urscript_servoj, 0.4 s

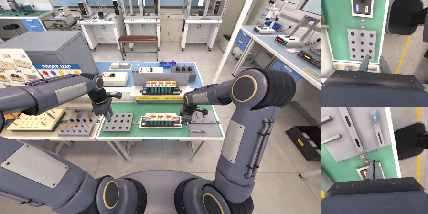R joints -19 37 -15 105 -17 43 -57, 454 -157 61, 0 0 -100, -97 23 0, 4. L joints 12 14 13 104 -25 65 101, 418 273 186, 0 0 -100, -100 0 0, 30. Torso joints 537. Base. Head 0 50. Camera 50 1 696, 64 0 -77, 0 -100 0
servoj([-0.3364, 0.6488, -0.2534, 1.8292, -0.2894, 0.7434, -0.9869]) # right
rq_move(246) # right
servoj([0.2079, 0.2374, 0.2191, 1.8117, -0.4424, 1.1384, 1.7706]) # left
rq_move(186) # left
set_torso([0.537])
set_base([0.000, 0.000, 0.0000])
set_head([-0.0007, 0.8711])

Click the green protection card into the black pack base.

servoj([-0.2994, 0.6554, -0.1922, 1.8130, -0.3368, 0.7594, -1.1594]) # right
rq_move(255) # right
set_base([0.000, 0.000, -0.0001])
